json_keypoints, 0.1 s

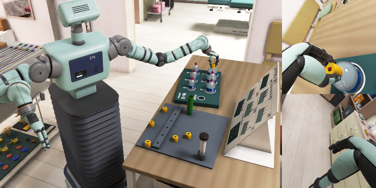R 428 -366 231, 0 0 -100, 100 0 0, 81, tips 13 -10 103, 18 89 104, 3 90 105. L 246 836 101, 2 0 -100, -23 -97 -1, 19, tips 13 -22 104, 21 -53 106, 5 -55 105. Base. Camera 1306 -507 925, -69 48 -53, 59 81 -3
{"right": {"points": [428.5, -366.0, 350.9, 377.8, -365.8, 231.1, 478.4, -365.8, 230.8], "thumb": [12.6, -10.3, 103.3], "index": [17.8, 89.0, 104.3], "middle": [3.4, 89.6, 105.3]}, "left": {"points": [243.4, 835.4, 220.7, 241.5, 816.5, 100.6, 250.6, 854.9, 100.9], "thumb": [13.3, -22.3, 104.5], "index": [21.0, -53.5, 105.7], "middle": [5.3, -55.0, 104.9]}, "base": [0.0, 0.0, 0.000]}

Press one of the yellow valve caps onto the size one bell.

{"right": {"points": [428.7, -364.5, 351.8, 378.1, -364.3, 231.9, 478.7, -364.3, 231.6]}, "left": {"points": [243.5, 836.3, 225.1, 243.4, 824.2, 105.1, 249.1, 848.2, 105.2], "thumb": [14.3, -39.8, 99.0], "index": [18.5, -43.0, 102.7], "middle": [5.0, -45.5, 101.8]}}
